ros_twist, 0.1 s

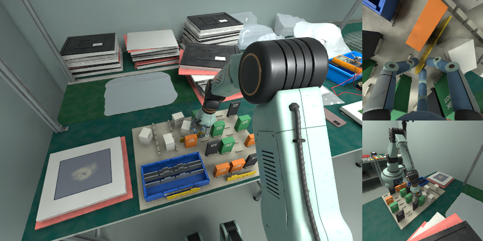R 491 -24 796, -2 18 -98, 100 6 -1, 20, tips 0 -18 146, 15 9 146, -15 9 147. Base. Camera 52 190 1437, 63 -17 -75, -26 -96 0

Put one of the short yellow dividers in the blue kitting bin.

twist: {linear: {x: 0.000, y: 0.000, z: 0.000}, angular: {x: 0.00, y: 0.00, z: 0.00}}
gripper: {position: 0.013}
thumb: {thumb_x: 0.000, thumb_y: 0.051, thumb_z: 0.000}
index: {index_x: -0.041, index_y: -0.020, index_z: 0.000}
middle: {middle_x: 0.043, middle_y: -0.026, middle_z: 0.000}
cmd_vel: {linear: {x: 0.000, y: 0.000}, angular: {z: 0.00}}
